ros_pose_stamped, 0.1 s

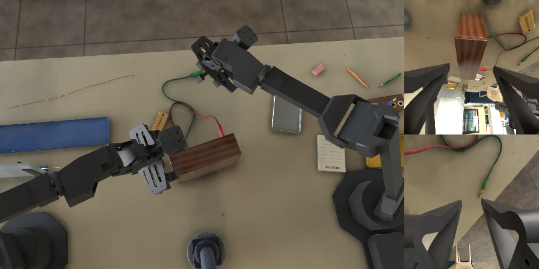R 453 -76 137, 28 5 -96, 78 58 25, 29. L 222 51 181, 16 -50 -85, 97 25 3, 66. Camera 23 6 972, 30 -4 -95, -13 -99 0
right_pose: {position: {x: 0.4534, y: -0.0757, z: 0.1373}, orientation: {x: 0.451, y: 0.881, z: 0.086, w: 0.114}}
right_gripper: {position: 0.0294}
left_pose: {position: {x: 0.2215, y: 0.0514, z: 0.1813}, orientation: {x: 0.592, y: 0.758, z: -0.156, w: 0.225}}
left_gripper: {position: 0.0660}

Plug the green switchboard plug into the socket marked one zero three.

right_pose: {position: {x: 0.4854, y: -0.0527, z: 0.1082}, orientation: {x: 0.524, y: 0.836, z: 0.105, w: 0.126}}
left_pose: {position: {x: 0.2169, y: 0.0447, z: 0.1654}, orientation: {x: 0.615, y: 0.734, z: -0.164, w: 0.236}}
